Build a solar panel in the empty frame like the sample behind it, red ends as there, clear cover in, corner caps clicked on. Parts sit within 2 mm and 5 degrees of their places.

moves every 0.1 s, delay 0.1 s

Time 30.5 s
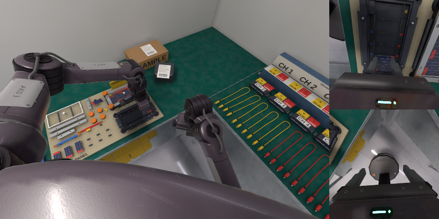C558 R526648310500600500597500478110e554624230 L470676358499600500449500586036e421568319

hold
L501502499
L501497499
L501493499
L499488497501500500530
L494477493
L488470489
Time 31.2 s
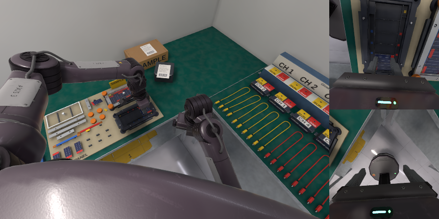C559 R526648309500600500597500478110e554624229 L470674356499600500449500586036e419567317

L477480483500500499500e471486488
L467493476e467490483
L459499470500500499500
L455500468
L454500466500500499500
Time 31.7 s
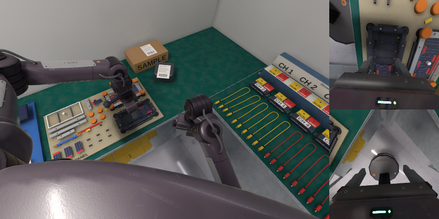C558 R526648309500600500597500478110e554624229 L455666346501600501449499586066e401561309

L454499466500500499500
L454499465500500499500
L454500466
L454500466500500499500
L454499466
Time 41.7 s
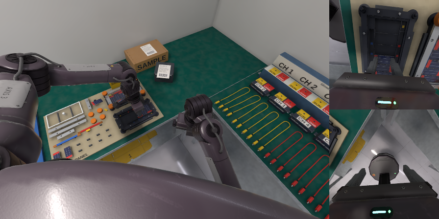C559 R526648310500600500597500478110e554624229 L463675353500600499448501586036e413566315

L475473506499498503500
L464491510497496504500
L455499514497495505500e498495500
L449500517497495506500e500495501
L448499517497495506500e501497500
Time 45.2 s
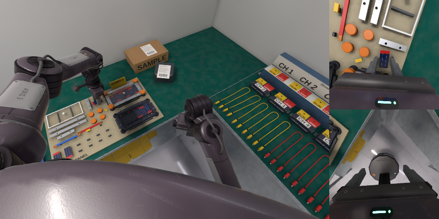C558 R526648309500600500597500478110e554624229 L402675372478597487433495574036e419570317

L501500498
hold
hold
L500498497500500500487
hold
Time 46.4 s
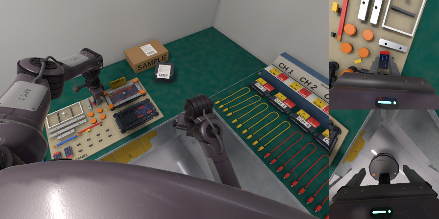C558 R526648309500600500597500478110e554624229 L402676372478597487433495574026e420571317

L502494498
L504489498
L507481496500504499500
L512476493499510498500e481477498
L520479490497518495500
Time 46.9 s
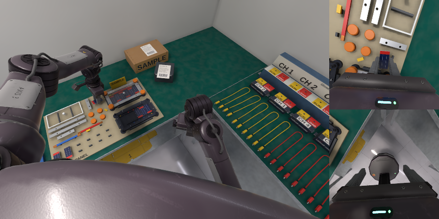C559 R526648309500600500597500478110e554624228 L403672372479597487435495576026e416567316

L529485486496525494500
L536491484497531493500
L539496483497535492500
L540499482497536492500
L541500482498536492500
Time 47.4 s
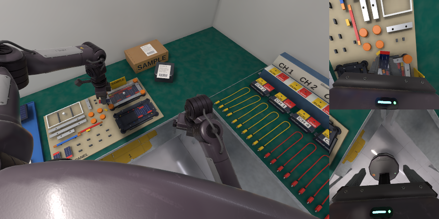C558 R526648309500600500597500478110e554624229 L420665365484598491481506598026e406557313

L541502482498537493500e503494503
L541503483499537493500
L542504483500537493500
L540506483500536494500
L537505484501533495500
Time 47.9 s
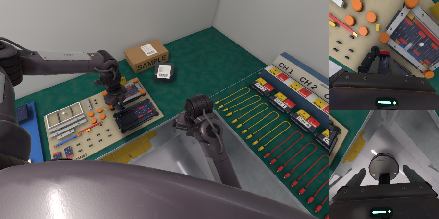C558 R526648309500600500597500478110e554624229 L442667355494600496551506586026e406554313

L532503486502529496500
L523501490501521497500
L514500493501513498500
L507501496
L502503498500501500500e507500504
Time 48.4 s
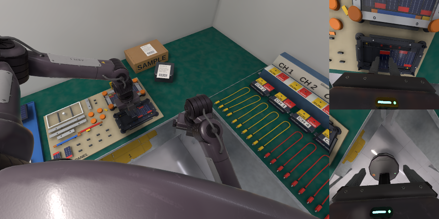C558 R526648309500600500597500478110e554624229 L457669349499600500585501553026e409554315

L501503499500500500500
L501501500
L500501499
hold
hold
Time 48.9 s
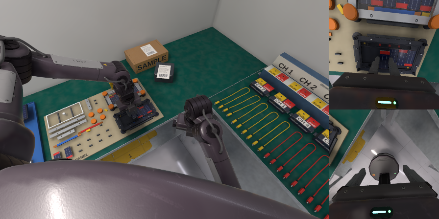C558 R526649309500600500597500478110e554624229 L457671349500600500586500552026e410555316

hold
hold
hold
L500499500
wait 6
L500504499
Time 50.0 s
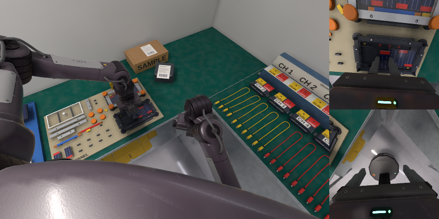C558 R526649309500600500597500478110e554624229 L457671349500600500586500552026e410555316

L500509499500501500500
L500510498
L501508498e502510500
L501506499e500510499
L500503499e500508499
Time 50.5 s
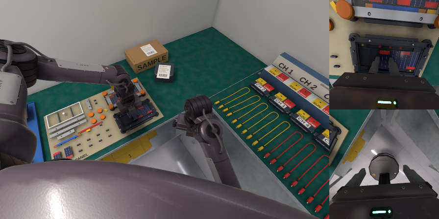C558 R526648309500600500597500478110e554624229 L457676349500600500586500551026e411558316

hold
hold
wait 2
L501500499500500500510
L501500499500500500505
hold
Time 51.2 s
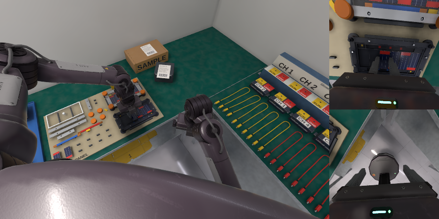C558 R526648309500600500597500478110e554624229 L457676349500600500586500551026e411559315

hold
hold
hold
L500497499
L500492499
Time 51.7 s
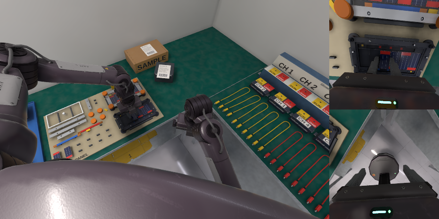C558 R526648309500600500597500478110e554624229 L457676349500600500586500551031e411559315

L501491499500500500478
hold
hold
L500499499
L500501499
L500505499
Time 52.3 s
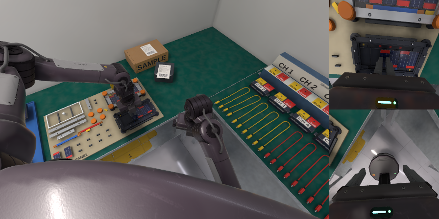C558 R526648309500600500597500478110e554624229 L457674349500600500586500551009e410558315

L501507498
L501506499
L501505499
L501507499
hold
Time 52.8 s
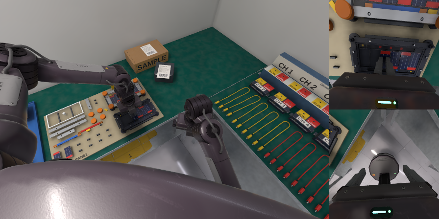C558 R526648310500600500597500478110e554624230 L457676350500600500586500551009e411560316

hold
hold
L501501499
L500494498500499500540
L495477495500496500540
L488463490501492500540
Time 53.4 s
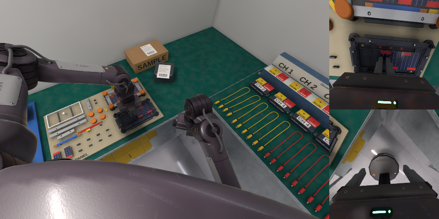C558 R526648310500600500597500478110e554624229 L457676349500600500586500551009e410559315

L478473481501486500540
L469491475500481500540
L461499471499476500535e468497472
L457500469499472500500e466495466
L456500467500472500500
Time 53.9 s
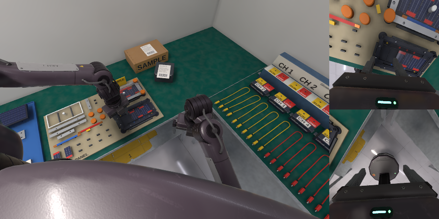C558 R526648309500600500597500478110e554624229 L443665339500600500566500575060e393554303

L455499466500472500500
L455499466500472500500
L456500466500472501500
L456500467500472501500
L455499467500471500500
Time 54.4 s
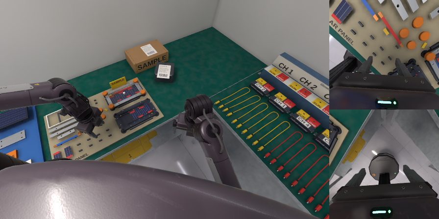C558 R526648310500600500597500478110e554624229 L418666322500600500517500599066e376553277

L455499467500471500500
L457499468500472500500e494496451
L460499470500475500500e499499457
L466500474500479500500
L475500481499484500500
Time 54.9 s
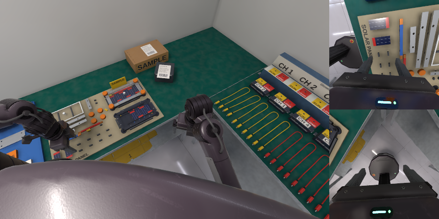C558 R526648310500600500597500478110e554624230 L393665305500600501464499593066e371551249

L485499488500490500500
L494501494
L499503498500499500500
hold
hold
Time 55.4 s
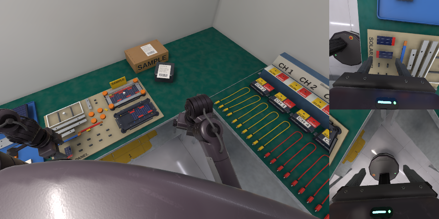C558 R526648310500600500597500478110e554624230 L385666299501600500448500586066e372550242

hold
hold
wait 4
L500509499500500501500
L500519499
L500519500
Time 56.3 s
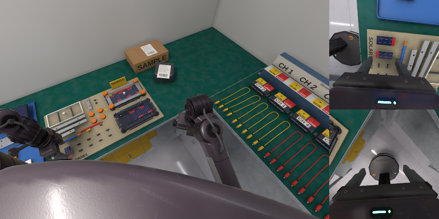C558 R526648310500600500597500478110e554624230 L385668299500600500448500586066e371550244

L500514500e499499517
L501509499e499498514
L501505498e500498510
hold
L501499499
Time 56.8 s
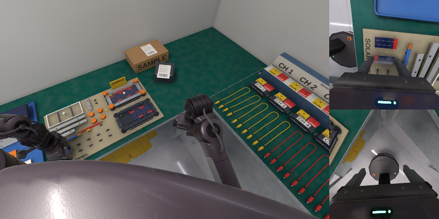C558 R526648310500600500597500478110e554624229 L385676299500600500448500586066e371550252

hold
L501499499500500500488
hold
hold
hold
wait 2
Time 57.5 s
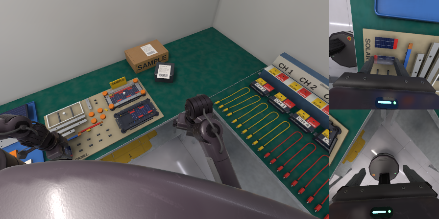C558 R526648310500600500597500478110e554624230 L385676299500600500448500586058e371550252

hold
L500499499500500500496
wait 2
L501495499
L502490500
L507484503
L514481508
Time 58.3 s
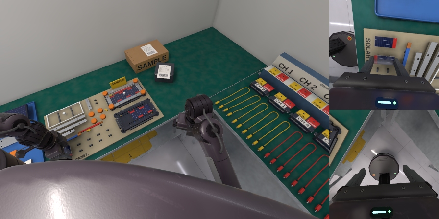C558 R526648310500600500597500478110e554624230 L385674299500600500448500586058e371549251

L524487516
L535496524
L543500530
L547499533
L549499533
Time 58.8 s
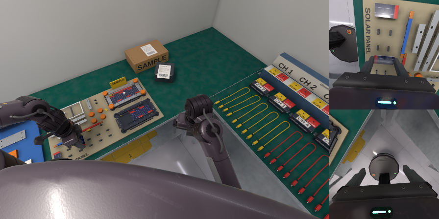C558 R526648310500600500597500478110e554624230 L403670312500600500448500586058e372551261

L549499532
L548499532
L548499533
L549499534e531504550
L548499533e536505547
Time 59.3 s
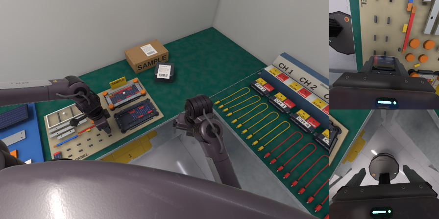C558 R526648310500600500597500478110e554624229 L430670330500600500448500586058e382556289

L544498530e534505538
L539499524
L527498518
L517499510
L508502504
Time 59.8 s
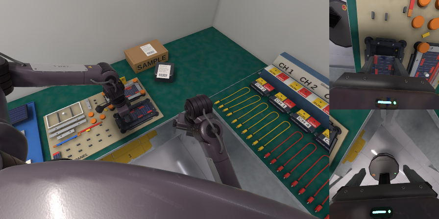C558 R526648309500600500597500478110e554624229 L449669344500600500448500586058e399558308

L502504501
L500503499
L501501498
L501500498
hold
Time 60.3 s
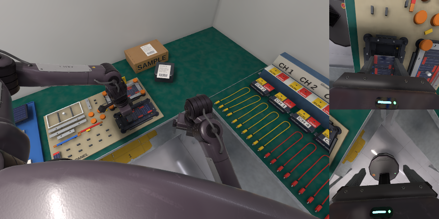C558 R526648309500600500597500478110e554624229 L451671345500600500448500586058e402559309

L500499499
hold
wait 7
L501504500500501500500
L502509500
L502510499
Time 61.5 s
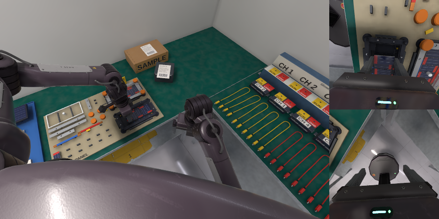C558 R526648309500600500597500478110e554624229 L451672346500600500449500586058e402559310

L501508499
L500506499
L500503499
hold
hold
L501500499500500501510
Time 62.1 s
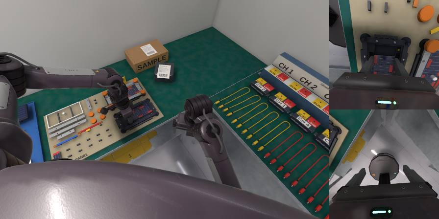C558 R526648309500600500597500478110e554624229 L451676346500600500449500586058e403562310

L501500499500500501505
hold
hold
hold
hold
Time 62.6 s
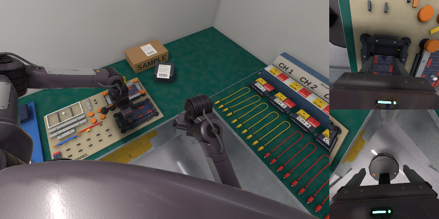C558 R526648310500600500597500478110e554624229 L451676346499600499449500586063e404562311

L500497499
L500493499
L500491499500500500473
hold
hold
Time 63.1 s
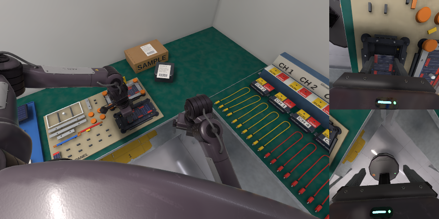C558 R526648309500600500597500478110e554624229 L451674345499600499449500586049e403561310

hold
L501502499
L501506499
L501507499
L501505499
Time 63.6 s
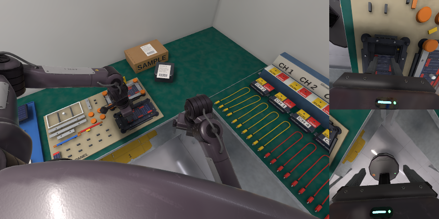C558 R526648309500600500597500478110e554624229 L451675346499600499449500586036e403562310

L501506499
L501507499
hold
L500506499
hold
hold
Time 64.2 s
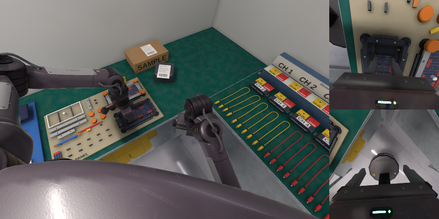C558 R526648310500600500597500478110e554624230 L451676347499600500449500586036e404562312

L500502499
L501497499
L501493499
L499488498500500500530
L495477493e489487494
L488470489e481482488
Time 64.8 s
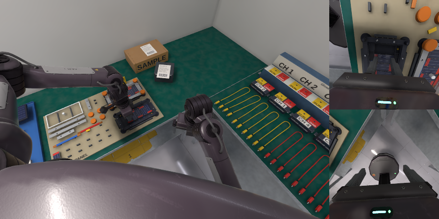C559 R526648309500600500597500478110e554624229 L451674345499600499449500586036e403561310

L476479482
L466493475500500500500
L458499470
L454500466
L453500465
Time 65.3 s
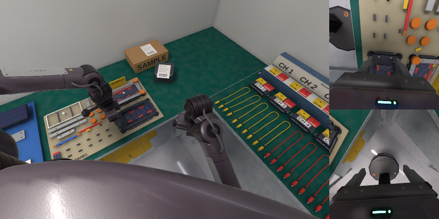C558 R526648309500600500597500478110e554624229 L436665335500600500449500586066e387555296

L453499465
L453499465
L453500465
L453500465
L453499465
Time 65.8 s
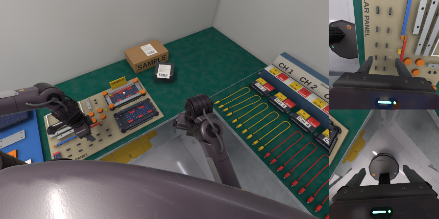C558 R526648310500600500597500478110e554624229 L409666317500600500449500586066e373552268

L452499466e496494451
L453499466e499495455
L458499469e502494464
L463499473
L474500480
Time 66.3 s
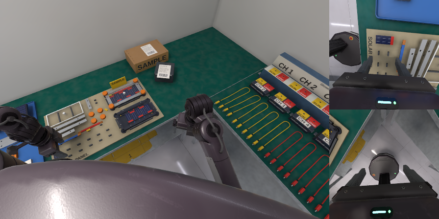C558 R526648310500600500597500478110e554624230 L383666299500600500449500586066e372548242

L484500488
L493501494
L498502497
hold
hold
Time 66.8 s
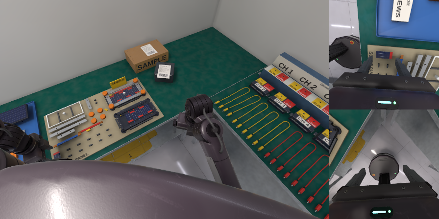C558 R526648310500600500597500478110e554624230 L374666293500600500449500586066e372546238

hold
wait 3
L501510500501499500500
L501519500
L500518500
L500514499
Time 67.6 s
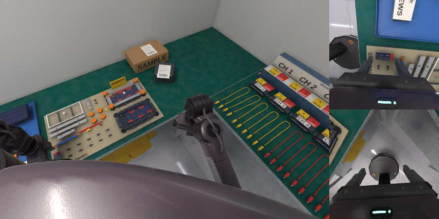C558 R526648310500600500597500478110e554624230 L374671293500600500448500586066e372547241

L501509499
L501505498
L501502498
hold
hold
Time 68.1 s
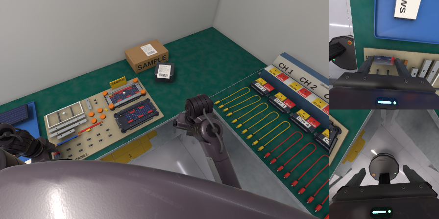C558 R526648310500600500597500478110e554624230 L374676293500600500448500586066e371548245

L500499500500500500489
hold
L501499499
hold
hold
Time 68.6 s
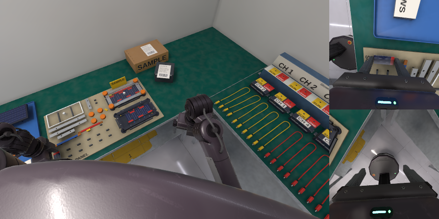C558 R526648310500600500597500478110e554624230 L374676293500600500448500586058e371548245

hold
hold
L501499499500500500496
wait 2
L500494499e500502495
L501489500
L507484503
L515482508
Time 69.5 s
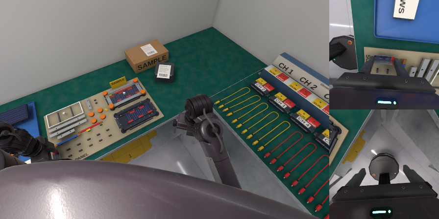C558 R526648310500600500597500478110e554624230 L374674293500600500448500586058e372548243

L527488517
L537495525
L545499532
L551500534
L552499535
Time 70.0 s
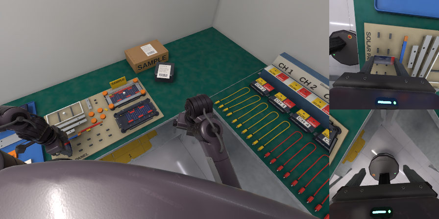C558 R526648310500600500597500478110e554624230 L390669304500600500448500586058e371550252

L552498535
L553499535
L552499535500501500500e521504558
L552499535e528502558
L551498535
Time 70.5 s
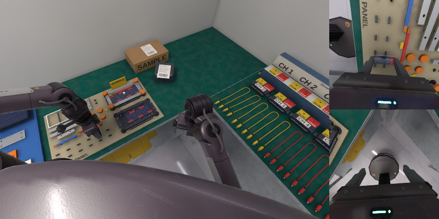C558 R526648310500600500597500478110e554624229 L420669324500600500449500586058e379554283

L547499531
L541499527
L530499519
L518499511
L508501505
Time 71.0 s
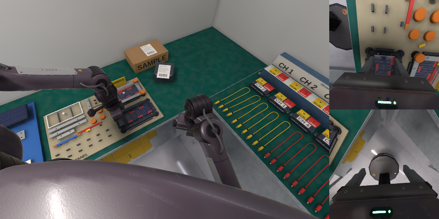C558 R526648309500600500597500478110e554624229 L443669340499600500449500586058e395556304

L503503501
L501503499
L500502499
hold
hold
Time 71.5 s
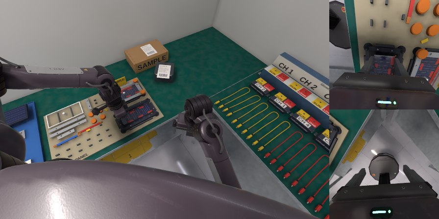C558 R526648309500600500597500478110e554624229 L445671342500600500449500586058e397557306

hold
hold
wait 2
L501504499
L501509499
L501510499
